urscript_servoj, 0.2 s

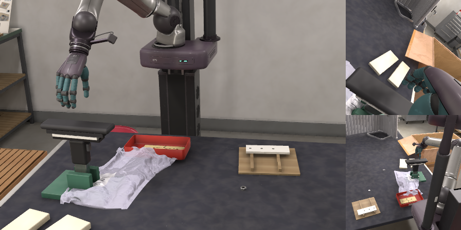R joints 39 55 52 72 122 -37 -156, 727 -96 300, 0 0 -100, 100 -4 0, 81, tips 15 -1 124, 21 94 125, 4 94 125, -12 95 121, -27 94 107. Torso joints 752. Camera 2040 571 791, -90 -26 -36, -26 96 -4
servoj([0.6741, 0.9672, 0.8994, 1.2513, 2.1314, -0.6421, -2.7214])
rq_move(41)
set_thumb([0.015, -0.001, 0.124])
set_index([0.021, 0.094, 0.125])
set_middle([0.004, 0.094, 0.125])
set_ring([-0.012, 0.095, 0.121])
set_little([-0.027, 0.094, 0.107])
set_torso([0.752])

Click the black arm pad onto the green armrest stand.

servoj([0.7414, 0.8554, 0.9184, 1.3861, 2.1747, -0.6260, -2.6995])
rq_move(40)
set_thumb([0.015, -0.002, 0.124])
set_index([0.021, 0.095, 0.125])
set_middle([0.004, 0.095, 0.125])
set_ring([-0.013, 0.096, 0.122])
set_little([-0.028, 0.096, 0.106])
